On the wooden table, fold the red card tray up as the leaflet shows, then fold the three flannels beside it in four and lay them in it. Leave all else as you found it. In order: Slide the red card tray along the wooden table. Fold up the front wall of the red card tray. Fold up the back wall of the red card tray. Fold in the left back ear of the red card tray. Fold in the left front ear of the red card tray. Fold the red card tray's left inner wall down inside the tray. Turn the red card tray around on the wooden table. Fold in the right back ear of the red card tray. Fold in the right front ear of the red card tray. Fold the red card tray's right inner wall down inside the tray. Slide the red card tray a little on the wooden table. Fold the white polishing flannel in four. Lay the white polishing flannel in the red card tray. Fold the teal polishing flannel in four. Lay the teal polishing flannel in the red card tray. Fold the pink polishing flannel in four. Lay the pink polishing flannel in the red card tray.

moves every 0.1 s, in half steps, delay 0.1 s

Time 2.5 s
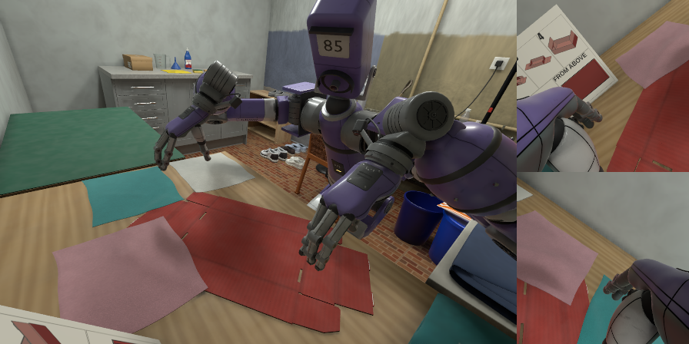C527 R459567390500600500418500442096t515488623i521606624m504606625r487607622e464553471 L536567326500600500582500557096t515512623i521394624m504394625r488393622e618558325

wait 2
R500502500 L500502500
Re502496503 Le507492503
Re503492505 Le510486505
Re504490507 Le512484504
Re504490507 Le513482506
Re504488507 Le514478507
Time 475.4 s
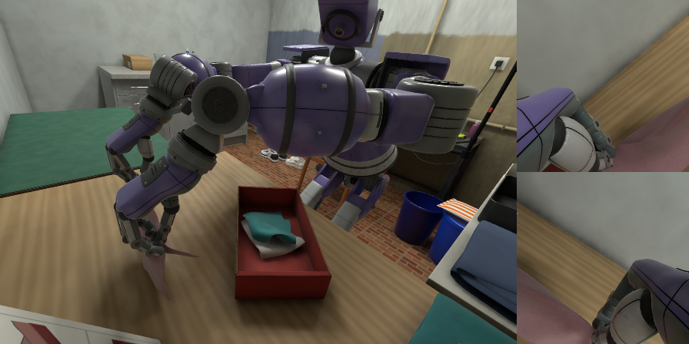C527 R441566361504600500417504444000t513537625i518550625m505549625r488547622e470524450 L466567320502600503588497547000t514459624i522453625m504448626r487453622e562516337

hold
hold
hold
hold
hold
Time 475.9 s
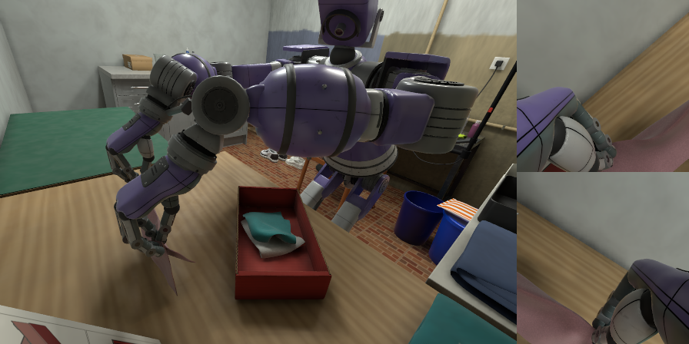C527 R441566361504600501417504444000t513537625i518550625m505549625r488547622e470524450 L466567320502600503588497547000t514459623i522453625m504448626r487453622e562516337

hold
hold
hold
hold
hold
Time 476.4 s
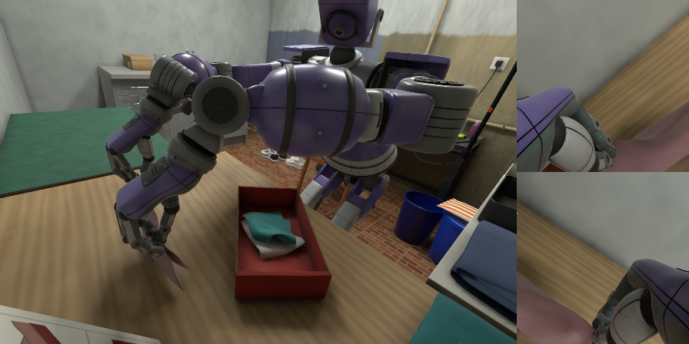C527 R441566361504600501417504444000t513537625i518550625m505549625r488547622e470524450 L466567320502600503588497547000t514458623i522453625m504447627r487453622e562516337

hold
hold
hold
hold
hold
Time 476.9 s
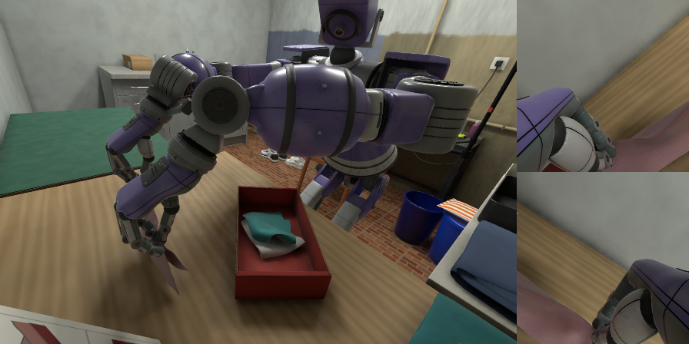C527 R441566361504600501417504444000t513537625i518550625m505549625r488547622e470524450 L466567320502600503588497547000t513458623i522453625m504447627r487453622e562516337

hold
hold
hold
hold
hold
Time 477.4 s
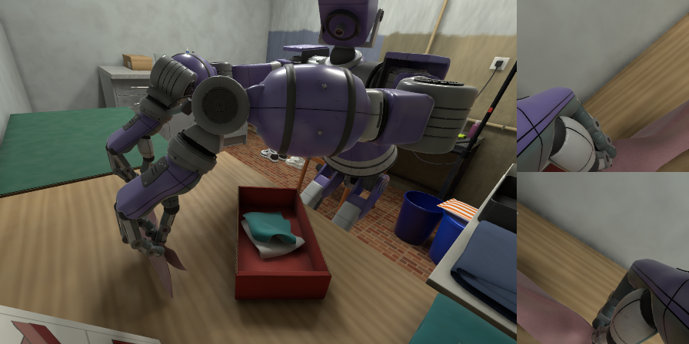C527 R441566361504600501417504444000t513537625i518550625m505549625r488547622e470524450 L466567320502600503588497547000t513458623i522453625m504447627r487453622e562516337

hold
hold
hold
hold
hold
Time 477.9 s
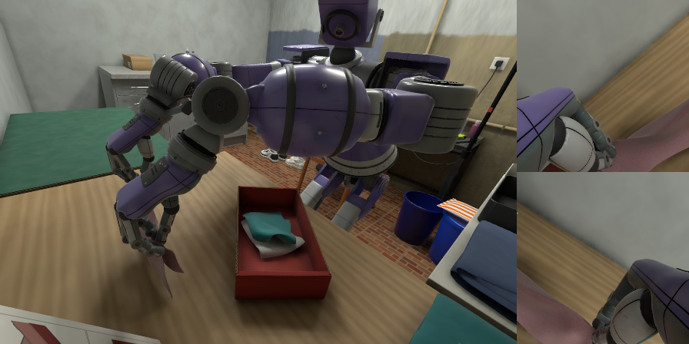C527 R441566361504600501417504444000t513537625i518550625m505549625r488547622e470524450 L466567320502600503588497547000t513458623i522453625m504447627r487453622e562516337

hold
hold
hold
hold
hold
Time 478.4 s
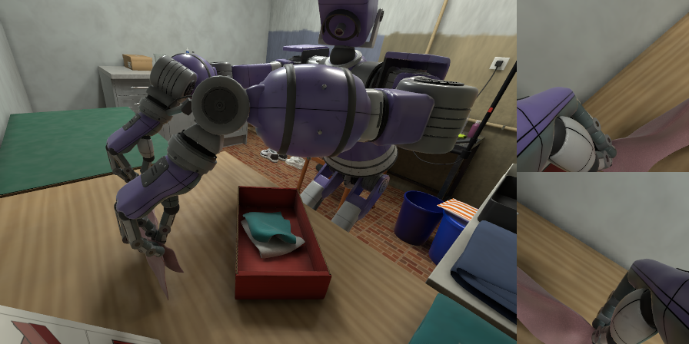C527 R441566361504600501417504444000t513537625i518550625m505549625r488547622e470524450 L466567320502600503588497547000t513458623i522453625m504447627r487453622e562516337

hold
hold
hold
hold
B498496500
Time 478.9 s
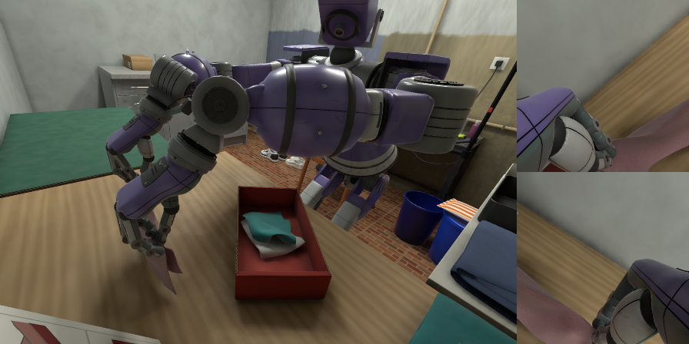C527 R441566361504600501417504444000t513537625i518550625m505549625r488547622e470524450 L466567320502600503588497547000t513458623i522453625m504447627r487453622e562516337

B494488500
B490480500
B487474500
B485471500
B485470500
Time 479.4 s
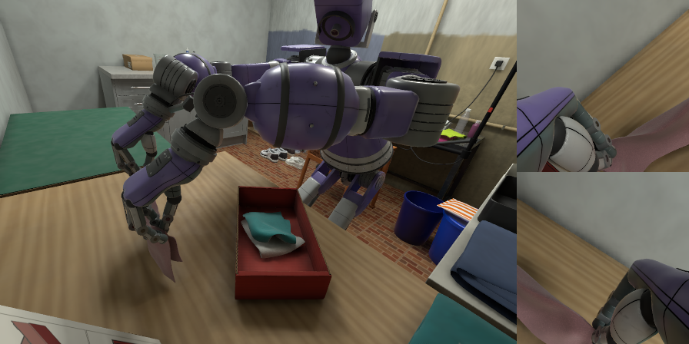C527 R440566369504600501417504444000t513537625i518550625m505549625r488547622e469524458 L465567329502600503588497547000t513458623i522453624m504447627r487453622e560516345

B486473500
B488478500
B492485500
hold
L499502496
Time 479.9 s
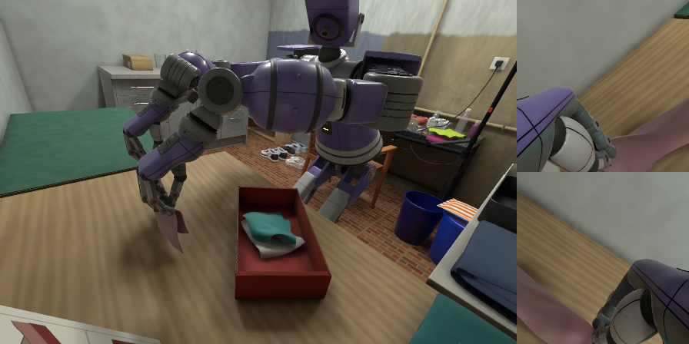C527 R438566385504600500417503444000t513537625i518550625m505549625r488547622e467524473 L463566345502600503588497547000t513457623i522454624m504446627r487453622e558516361

hold
hold
hold
hold
hold
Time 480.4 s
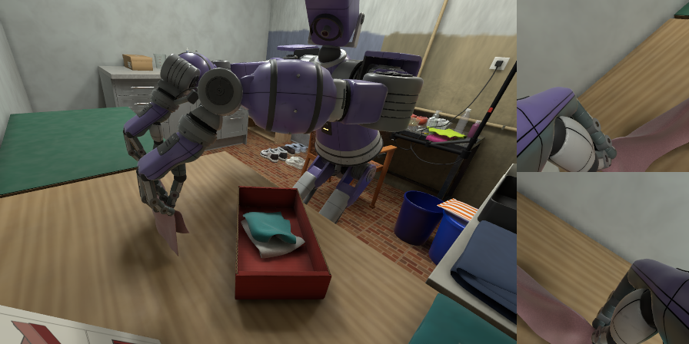C527 R438566384504600500417504444000t513537625i518550625m505549625r488547622e467524473 L463566344502600503588497547000t512457623i522454624m504446627r487453622e558516360

hold
hold
R487496520496498505500 L488496522496498505500
R471492540493496512500 L478492543493496512500
R466492551492496513500 L473490554490496514500
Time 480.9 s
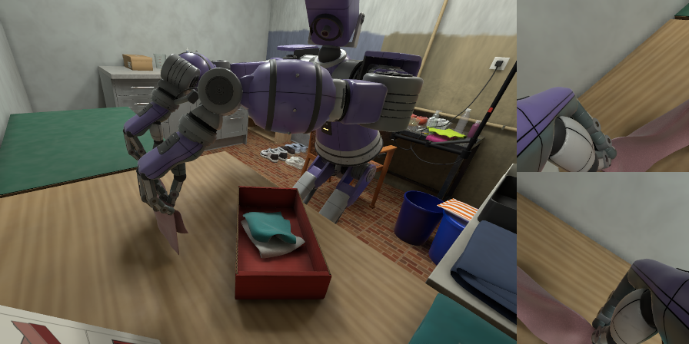C527 R437566385502600500417502444000t513537625i518550625m505549625r488547622e466524475 L462566345501600502588498548000t512457623i522454624m504446627r487453622e558516360

R468492547492496513500 L474492552492496513500
R467492548493496514500 L474492552492496513500
R468492547492494513500 L473492551492494513500
R468492547492494513500e487500564 L473492551492494513500e479496511
R467492545492496513500e490498561 L473492551490496514500e479496511
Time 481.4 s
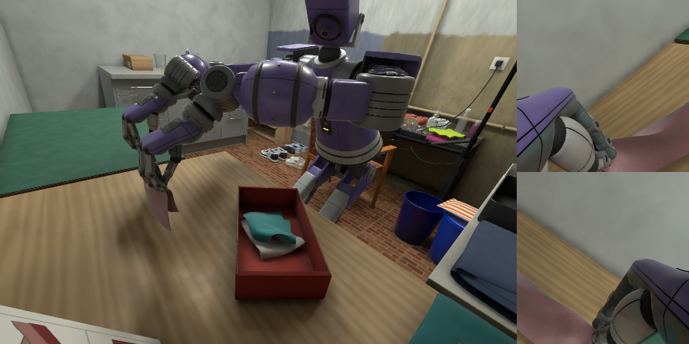C527 R427563399489599491421486441000t513537625i518550625m505549625r488547622e460527493 L454564359488599493585514551000t512457623i522454624m504446627r487453622e555516362

R471496540490498514500 L475496542490498514500
R474500536490498514500 L476502540491498515500
R473500532490496514500 L478500536491498515500
R473502532487498513500 L478500536491498515500
R474502534487498513500 L477502534491498515500
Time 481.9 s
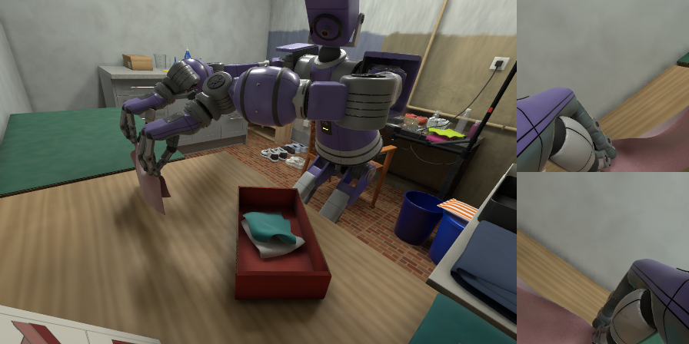C527 R419562409477595481426470440000t513537625i518550625m505549625r488547622e458528508 L446563371475595484580530551000t512457623i522454624m504446627r487453622e550518365

R474502534490498514500 L477502534490498514500e473510517
R474502534490498514500 L477500534490498514500e476510518
R476502532489498512500 L479500533491498515500e474514519
R486500519493498507500 L488502522495498510500
L497504507
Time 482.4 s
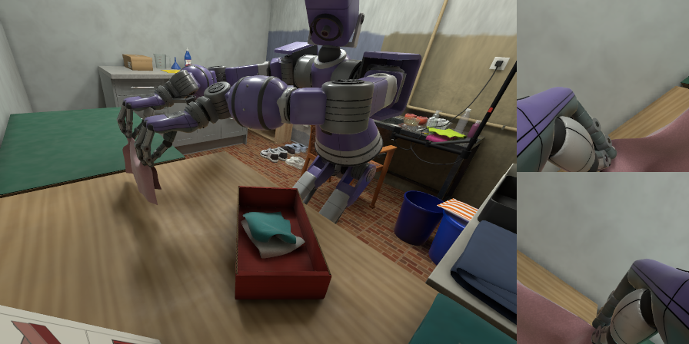C527 R411562418465589471432455443000t512537625i518550625m505549625r488547622e459532521 L439562380462589475574546550000t512457623i522454624m504446627r487453622e543521370

hold
hold
hold
hold
R498502501
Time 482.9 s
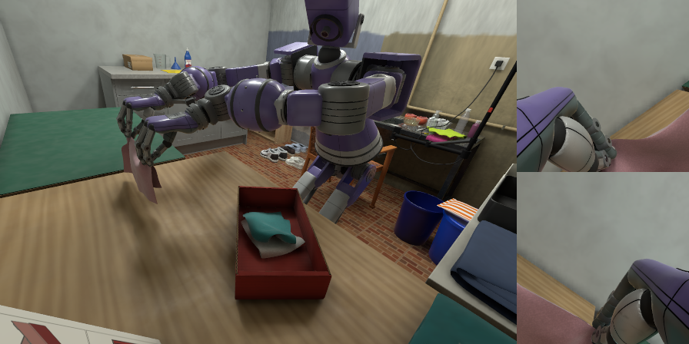C527 R411562419465589470432454443000t512537625i518550625m505549625r488547622e460532522 L439563381461588474573547550000t512457623i522454624m504446627r487453622e543522370

R497502499
hold
hold
hold
hold
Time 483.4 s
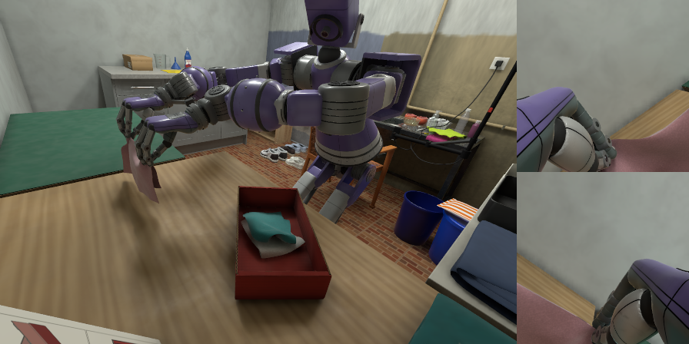C527 R410563419465589470432454443000t512537625i518550625m505549625r488547622e460533521 L439563381461588474573547550000t512457623i522454624m504446627r487453622e543522370

hold
hold
hold
hold
hold
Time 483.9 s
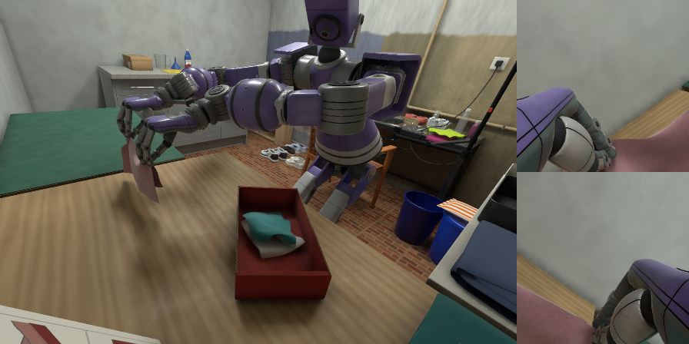C527 R410563419465589470432454443000t512537625i518550625m505549625r488547622e460533521 L439563381461588474573547550000t512457623i522454624m504446628r487453622e543522370

hold
hold
hold
hold
hold
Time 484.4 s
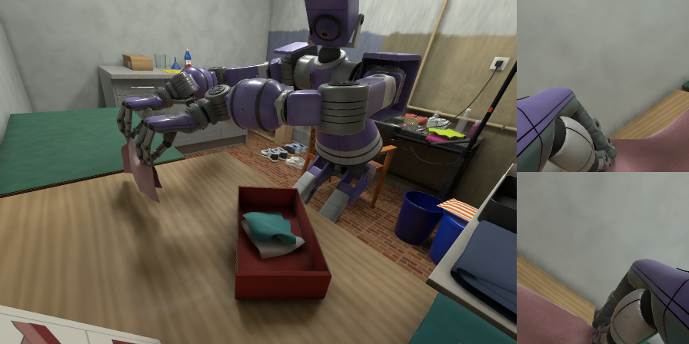C527 R410563419465589470432454443000t512537625i518550625m505549625r488547622e460533521 L439563381461588474573547550000t512457623i522454624m504446628r487453622e543522370

hold
hold
hold
hold
hold
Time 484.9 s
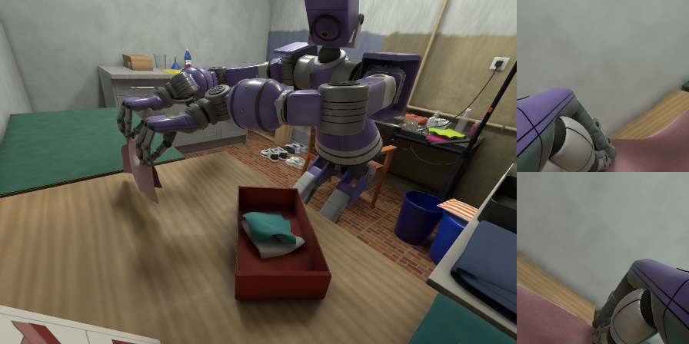C527 R410563419465589470432454443000t512537625i518550625m505549625r488547622e460533521 L439563381461588474573547550000t512457623i522454624m504446628r487453622e543522370

hold
hold
hold
hold
hold
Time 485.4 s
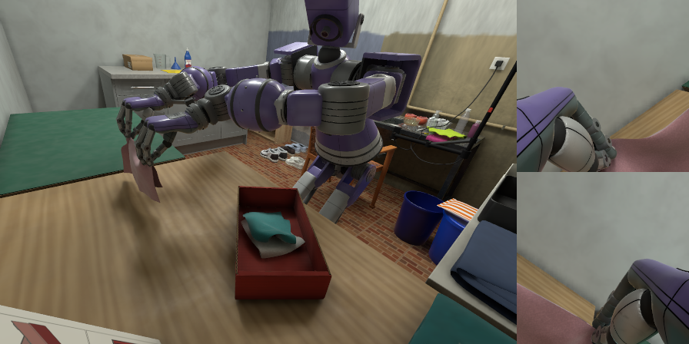C527 R410563419465589470432454443000t512537625i518550625m505549625r488547622e460533521 L439563381461588474573547550000t512457623i522454624m504445628r487453622e543522370

hold
hold
hold
hold
hold
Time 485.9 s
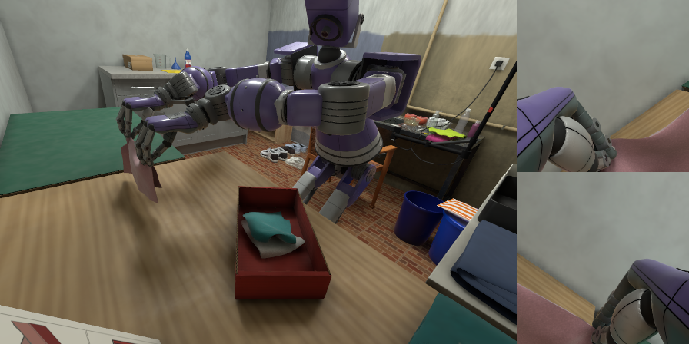C527 R410563419465589470432454443000t512537625i518550625m505549625r488547622e460533521 L439563381461588474573547550000t512457623i522454624m504445628r487453622e543522370

hold
hold
hold
hold
hold
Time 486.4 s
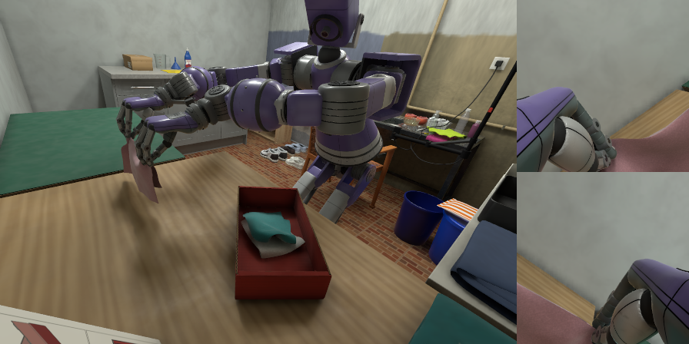C527 R410563419465589470432454443000t512537625i518550625m505549625r488547622e460533521 L439563381461588474573547550000t512457623i522454624m504445628r487453622e543522370

hold
hold
hold
hold
hold
hold
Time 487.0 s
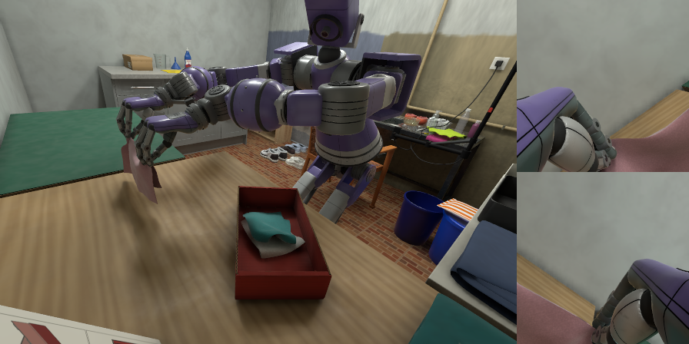C527 R410563419465589470432454443000t512537625i518550625m505549625r488547622e460533521 L439563381461588474573547550000t512456623i522454624m504445628r487453622e543522370

hold
hold
hold
hold
hold
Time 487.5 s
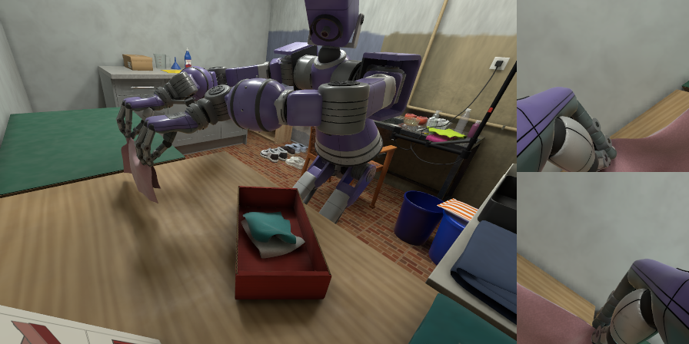C527 R410563419465589470432454443000t512537625i518550625m505549625r488547622e460533521 L439563381461588474573547550000t512456623i522455624m504445628r487453622e543522370

hold
hold
hold
hold
hold
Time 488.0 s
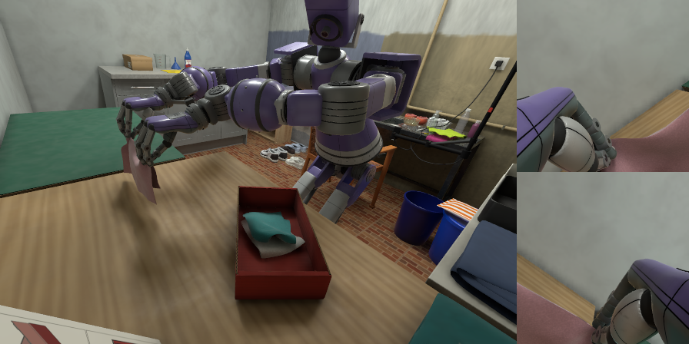C527 R410563419465589470432454443000t512537625i518550625m505549625r488547622e460533521 L439563381461588474573547550000t512456623i522455624m504445628r487453622e543522370

hold
hold
hold
hold
hold
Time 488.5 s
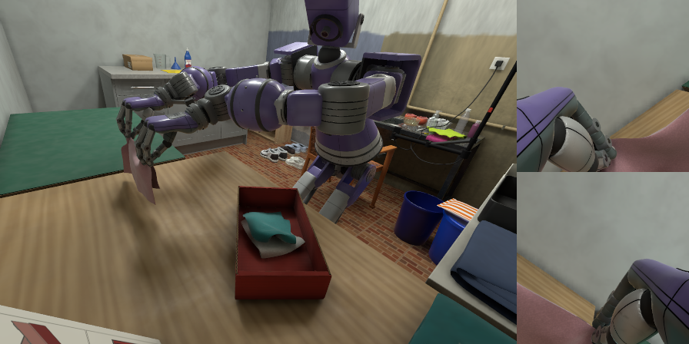C527 R410563419465589470432454443000t512537625i518550625m505549625r488547622e460533521 L439563381461588474573547550000t512456623i522455624m504445628r487453622e543522370

hold
hold
hold
hold
hold
